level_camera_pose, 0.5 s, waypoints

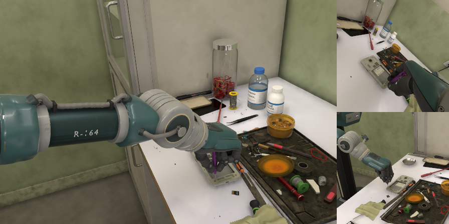R 64 391 460, 7 99 12, 80 -13 59, 0, tips 16 39 124, 25 56 126, 6 52 125, -10 41 61, -21 40 55. Camera 447, -4 49 87, 100 8 0
R516598365507599512580487559000t500500500i500500500m500500500r500500500l500500500

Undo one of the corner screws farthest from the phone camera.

R515596365510599510592487537000t500503499i499497499m500499500l501500500
